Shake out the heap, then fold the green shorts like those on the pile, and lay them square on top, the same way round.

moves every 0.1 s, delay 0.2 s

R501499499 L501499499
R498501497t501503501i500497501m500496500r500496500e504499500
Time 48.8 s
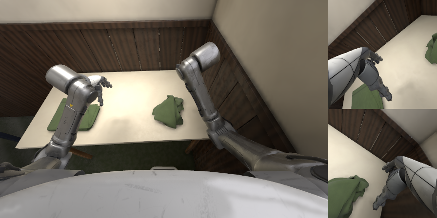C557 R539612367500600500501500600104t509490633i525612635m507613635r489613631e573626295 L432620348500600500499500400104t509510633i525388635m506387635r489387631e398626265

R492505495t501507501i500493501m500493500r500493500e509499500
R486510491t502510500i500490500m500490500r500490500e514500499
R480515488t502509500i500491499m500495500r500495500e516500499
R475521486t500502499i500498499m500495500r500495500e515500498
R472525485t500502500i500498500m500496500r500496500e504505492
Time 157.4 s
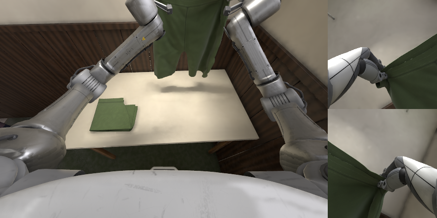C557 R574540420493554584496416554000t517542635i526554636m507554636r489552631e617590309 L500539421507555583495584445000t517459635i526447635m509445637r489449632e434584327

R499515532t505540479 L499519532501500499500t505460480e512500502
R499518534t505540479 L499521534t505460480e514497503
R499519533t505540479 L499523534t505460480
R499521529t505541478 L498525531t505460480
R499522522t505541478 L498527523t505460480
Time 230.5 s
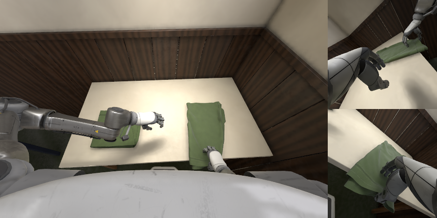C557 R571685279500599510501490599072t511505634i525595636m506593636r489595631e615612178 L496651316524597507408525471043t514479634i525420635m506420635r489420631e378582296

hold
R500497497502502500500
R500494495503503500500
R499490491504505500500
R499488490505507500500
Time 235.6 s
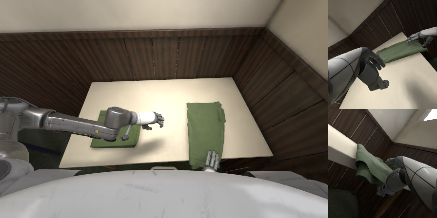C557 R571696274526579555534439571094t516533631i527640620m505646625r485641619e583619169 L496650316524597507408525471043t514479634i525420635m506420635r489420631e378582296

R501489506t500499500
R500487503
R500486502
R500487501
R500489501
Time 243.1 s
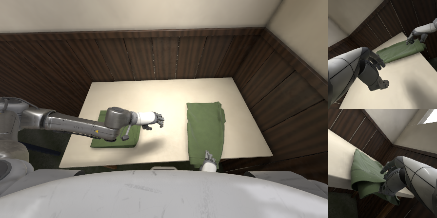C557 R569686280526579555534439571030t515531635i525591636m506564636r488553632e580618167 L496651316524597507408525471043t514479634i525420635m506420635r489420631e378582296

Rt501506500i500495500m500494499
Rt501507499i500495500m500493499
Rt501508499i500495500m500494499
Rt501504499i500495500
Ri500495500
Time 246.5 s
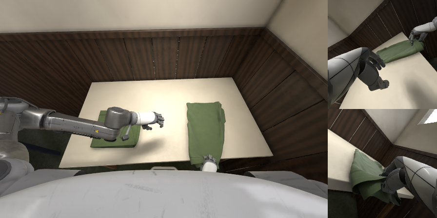C557 R569684280526580554534440572000t516538635i526553635m507555637r488551632e579617166 L496650316524597507408525471043t514479634i525420635m506420635r489420631e378582296

R501477501497500500500t505540480e495492492
R500476503497500500500t505540480e499495495
R501477504497500500500t505540480e502497497
R501477505497500500500t505540480e501498499
R500477506497500500500t505540480e496499500
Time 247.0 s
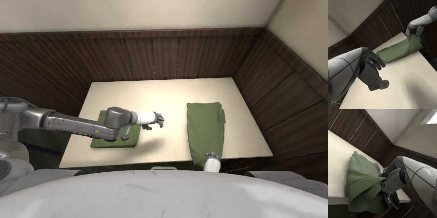C557 R569672282526583550534444575000t517538635i526553635m507555637r488551632e575613162 L496650316524597507408525471043t514479634i525420635m506420635r489420631e378582296

R500480507497500500500t505540480e497502502
R500483507497500500500t505540480e502505504
R500486505t505540480e501504504
R501490503499501499500t505540480e497502502
R501495501t505540480e497501501
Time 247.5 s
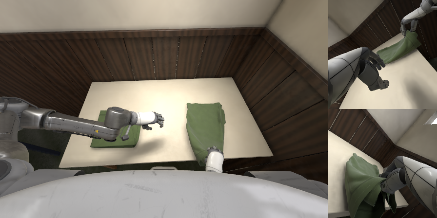C557 R569662285526586545534449579000t517538635i526553635m507555637r488551632e575614162 L496650316524597507408526471043t514479634i525420635m506420635r489420631e378582296

R500498500500500500500t505540480e499500500
Rt505540480
Rt505540480
Rt505540480
Rt505540480
R501498499t505540480
R501495501499499500500t505540480e503502502
R501491505498498500500t505540480e508506506
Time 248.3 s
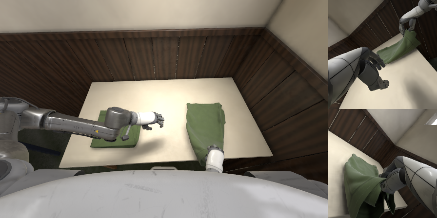C557 R569661286527586544534449579000t517538635i526553635m507555637r488551632e575615163 L496651316524597507408525471043t514479634i525420635m506420635r489420631e378582296

R501486510496497500500t505540480e510510511
R501482514494497500500t505540480e507513514
R501480517494496499500t505540480
R501479519493495499500t505540480
R501480521493495499500t505540480
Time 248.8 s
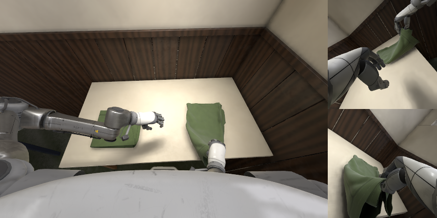C557 R569655291525588540531454583000t517538635i526553635m507555637r488551632e578618167 L496650316524597507408525471043t514479634i525420635m506420635r489420631e378582296

R501481522493495500500t505540480
R501483524493495500500t505540480e509527544
R501484525493495499500t505540480e509527549
R501484526493495499500t505540480e506525552
R501485527494495499500t505540480e505522555
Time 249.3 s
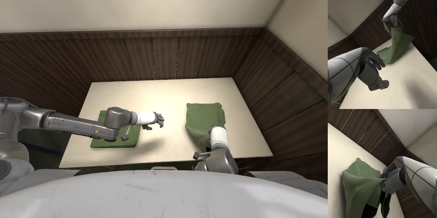C557 R570645304522593530521466592000t517539635i526553635m507555637r488551632e581631185 L496650316524597507408525471043t514479634i525420635m506420635r489420631e378582296

R501488528494496499500t505540480e505519556
R501491528493496500500t505540480
R501494528493496500500t505540480
R501497528494496500500t505540480
R502498529494496500500t505540480
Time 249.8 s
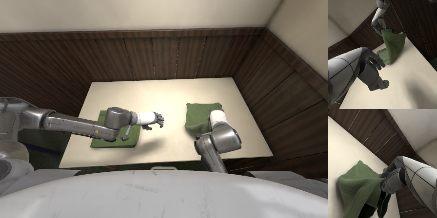C557 R570640317521595521513476596000t517539635i526553635m507554637r488551632e584642214 L496650316524597507408525471043t514479634i525420635m506420635r489420631e378582296

R502498529494496500500t505540480
R501499529494497500500t505540480
R501499528494497499500t505540480
R501498526494497500500t505540480
R501497522495497500500t505540480
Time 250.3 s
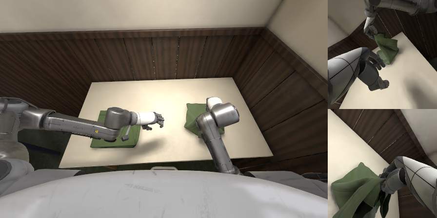C557 R571639333521597510505488599000t517539635i526553635m507554637r488551632e585644239 L496650315524597507408525471043t514479634i525420635m506420635r489420631e378582295

R500498516497498500500t505540480
R501499510499499500500t505540480e504497515
R500499504t505540480e504498508
R501498500500500500500t505540480e502499503
Rt505540480
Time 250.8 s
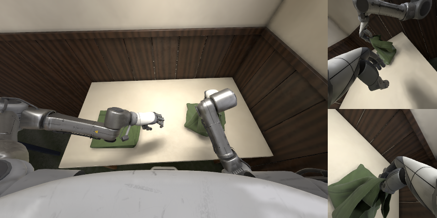C557 R571639344521598503501497600000t517539635i526553635m507554637r488551632e586642253 L496650315524597507408525471043t514479634i525420635m506420635r489420631e378582295

R500499499t505540480
Rt505540480
Rt505540480
Rt505540480
Rt505540480
Rt505540480
R501500502499500500500t505540480
R501501507498500500500t505540480
R500502513497501500500t505540480
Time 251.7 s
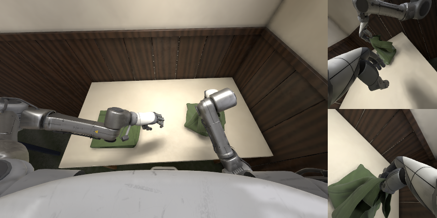C557 R571639344521598503501497600000t517539635i526553635m507554637r488551632e587642254 L496650315524597507408525471043t514479634i525420635m506420635r489420631e378582295

R500505519495503500500t505540480
R501507523494504500500t505540480
R500509526493503501500t505540480
R500510526493503501500t505540480e499490531
R501511525493504500500t505540480e503488529
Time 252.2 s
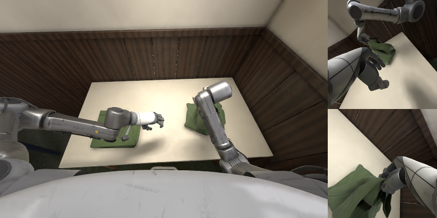C557 R571641351521598496504503600000t517539635i526553635m507554637r488551632e585640264 L496650315524597507408525471043t514479634i525420635m506420635r489420631e378582295

R501512524493503500500t505540480e505487527
R501514523494502501500t505540480e503488525
R501516522494502501500t505540480e499490522
R501518521494502501500t505540480
R501518519495502501500t505540480
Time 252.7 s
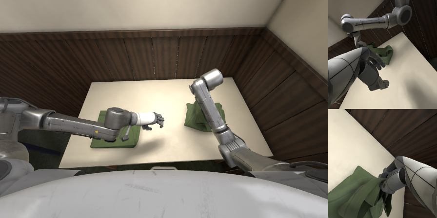C557 R571649366519596479511519598000t517539635i526553635m507554637r488551632e585634278 L496650315524597507408525471043t514479634i525420635m506420635r489420631e378582295

R501517516495502501500t505540480
R501513511496501501500t505540480
R500510507498501501500t505540480
R500505504t505540480
R501501501t505540480
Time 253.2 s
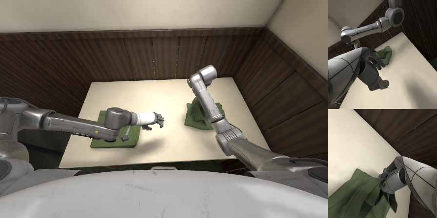C557 R572659376517593467514531594000t517539635i526553635m507554637r488551632e582629288 L496650315524597507408525471043t514479634i525420635m506420635r489420631e378582295

Rt505540480
Rt505540480
Rt505540480
Rt505540480
Rt505540480
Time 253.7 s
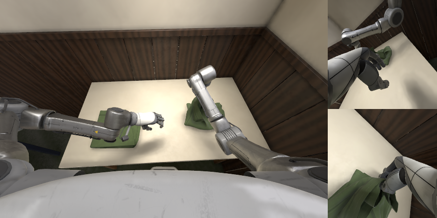C557 R572661377516593467514531594000t517539635i526553635m507554637r488551632e582629288 L496650315524597507408525471043t514479634i525420635m506420635r489420631e378582295

Rt505540480
Rt505540480
R500501501499500500500t505540480
R500505504498500500500t505540480
R500510507497500500500t505540480
R500516510497500501500t505540480
R500521512496499501500t505540480
R501524513495499501500t505540480
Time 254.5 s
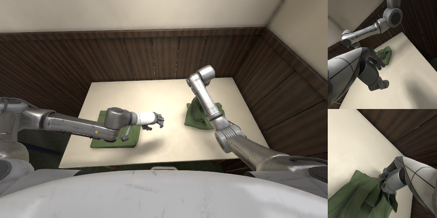C557 R572662378516592465514533593000t517539635i526553635m507554637r488551632e581628291 L496650315524597507408525471043t514479634i525420635m506420635r489420631e378582295

R501525511495499501500t505540480
R501523508497498501500t505540480
R501519504498498500500t505540480
R501514502499498500500t505540480
R501507501t505540480
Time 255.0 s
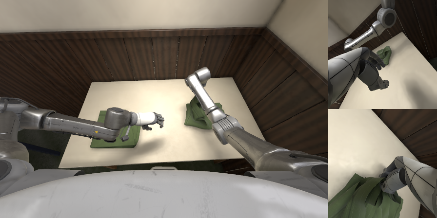C557 R571676385515589456512542590000t517539635i526553635m507554637r488551632e578622298 L496650315524597507408525471043t514479634i525420635m506420635r489420631e378582294

Rt505540480
R500500498500500500500t505540480
Rt505540480
Rt505540480
Rt505540480
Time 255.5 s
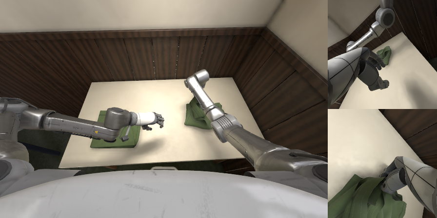C557 R572681386516588455510544589000t517539635i526553635m507554637r488551632e577621300 L496650315524597507408525471043t514479634i525420635m506420635r489420631e378582295

Rt505540480
R501499499t505539481i494481490m498486492r500501500
Rt503527488i496491495m499494495r500506500
Rt500506497i499507500m499510500r500513500
Rt499491499i500517500m499510497r500518501
Rt498487500i500516499m499516499r500511500
Rt498486501i500514499r500509499
Rt499495501i500505501m500507501
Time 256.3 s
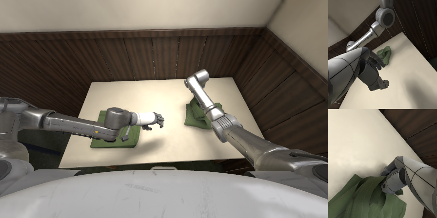C557 R572681386516588455510544589006t517540633i525561635m507562635r488564632e577621300 L496650315524597507408525471043t514479634i525420635m506420635r489420631e378582295

Ri500500501m500501501
Rt500501500m500499500
Rt500501500
hold
hold
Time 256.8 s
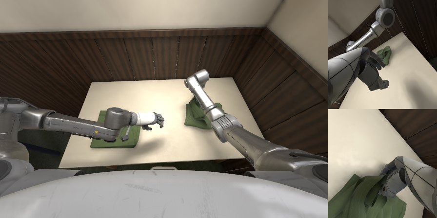C557 R572681386516588455510544589027t515529634i524572636m506572635r488573631e577621300 L496650315524597507408525471043t514479634i525420635m506420635r489420631e378582295

hold
R500492501501500500500
R500485504502500500500
R501477506503500500500
R503469506504500500500
R505464502506499501500
R508462498508498502500
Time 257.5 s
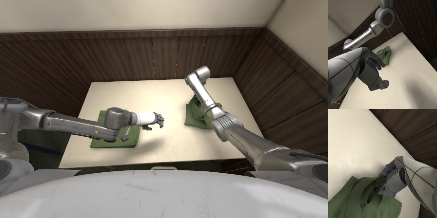C557 R572675388516589458510541591027t515529634i524572636m506572635r488573631e578621300 L496650315524597507408525471043t514479634i525420635m506420635r489420631e378582295

R515461491510497503500
R522462485512497504500
R528467480513497505500e529513472
R530472478512496505500
R531478477511497504500
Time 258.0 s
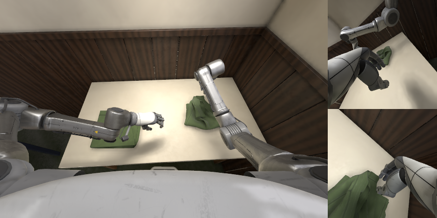C557 R579653385513597477504522597027t515529634i524572636m506572635r488573631e586625293 L496650315524597507408526471043t514479634i525420635m506420635r489420631e378582295

R531483476510500504500
R532486474509501505500
R533488473509500505500
R532491473508500504500
R528494476507500503500
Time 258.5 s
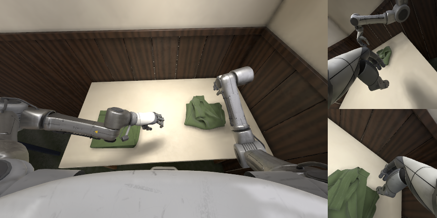C557 R593643375506600496501503600027t515529634i524572636m506572635r488573631e599631275 L496650315524597507408525471043t514479634i525420635m506420635r489420631e378582295

R522497481505500502500
R515499486503500502500
R507499492
R502499497
hold
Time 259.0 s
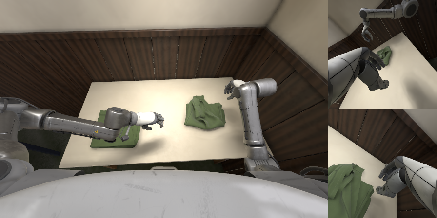C557 R607641364500600509500491600027t515529634i524572636m506572635r488573631e606634259 L496650315524597507408525471043t514479634i525420635m506420635r489420631e378582295

hold
R499500500501498500500t500498500i500502500m500502500r500502500
R499501501502495501500t499495500i500505500m500505500r500505500
R498502502503492502500t499493500i500508500m500508500r500508500
R497503503504490502500
R496505503505487502500
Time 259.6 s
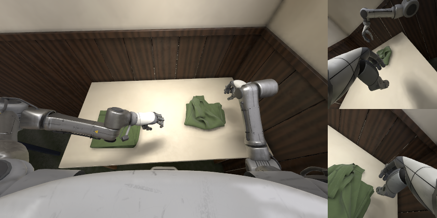C557 R607641364499600510497490599031t515527634i524574636m506574635r488575631e608634258 L496650315524597507408525471043t514479634i525420635m506420635r489420631e378582295

R495505503506486502500
R494506504506485502500
R493507504506485503500
R492508504506485503500
R492508505506484503500
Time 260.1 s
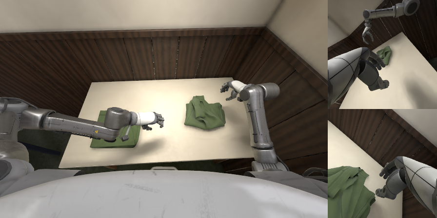C557 R604644367493598518474481595043t514522634i524580636m506580635r488581631e612632255 L496650315524597507408525471043t514479634i525420635m506420635r489420631e378582295

R491509505506484503500
R491509505506485503500
R490510504506485503500
R490510504505484502500
R490510505505484503500
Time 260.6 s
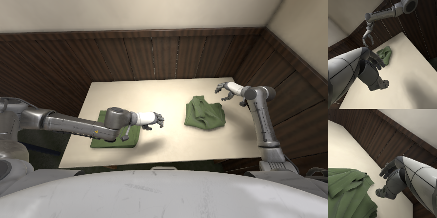C557 R599649370483596524451471582043t514522634i524580636m506581635r488581631e618629255 L496650315524597507408525471043t514479634i525420635m506420635r489420631e378582295

R490510505505485504500e499496517
R489511505504485505500
R487512505503485506500
R486513505503485506500
R485514505503485506500
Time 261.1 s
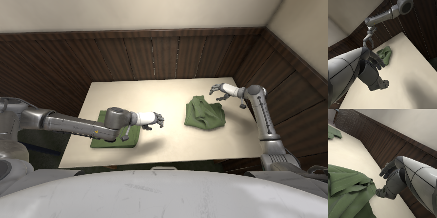C557 R593655373470592526432460562043t514522634i524580636m506581635r488581631e619626262 L496650315524597507408525471043t514479634i525420635m506420635r489420631e377582295

R484514506503485506500
R484514506503486505500
R485514505503487505500
R487512504503488504500
R489509502502491503500
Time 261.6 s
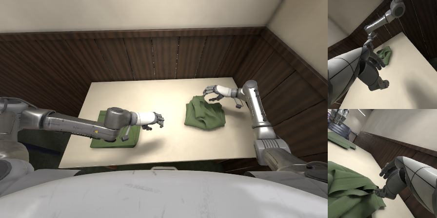C557 R584663377452585520422448535043t514522634i524580636m506581635r488581631e615623276 L496650315524597507408525471043t514479634i525420635m506420635r489420631e377582295

R492506501501494502500
hold
hold
hold
R499499499
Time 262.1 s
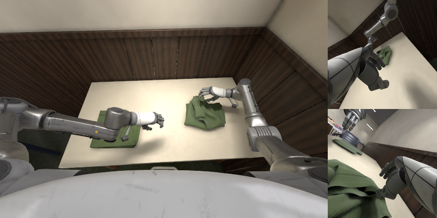C557 R579668379444582516421442522043t514522634i524580636m506581635r488581631e610619287 L496650315524597507408525471043t514479634i525420635m506420635r489420631e378582295

hold
hold
hold
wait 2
R497499499t500497500i500502500m500502500r500502500
R495500499t499494500i500505500m500505500r500505500
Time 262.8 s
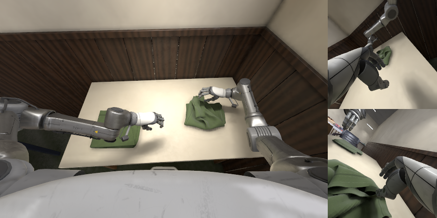C557 R579668379445582516421443522043t514522634i524580636m506581635r488581631e610619287 L496650315524597507408525471043t514479634i525420635m506420635r489420631e378582295

R493501499
R491503500
R490504500
R491506500
R493508499
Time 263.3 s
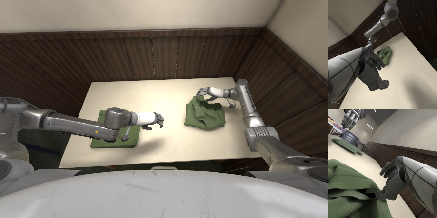C557 R575669379445582515421443522053t513516634i525585636m506585635r488586631e608620287 L496650315524597507408525471043t514479634i525420635m506420635r489420631e378582295

R495509499
R497511499
R498512499
R496509499
R494505499
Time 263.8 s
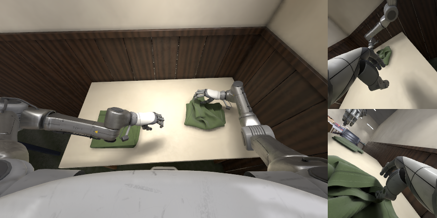C557 R573675379445582515421442522053t513516634i525585636m506585635r488586631e605621289 L496650315524597507408525471043t514479634i525420635m506420635r489420631e378582295

R491503500
R488501500
R488499500
R490498500
R493497500
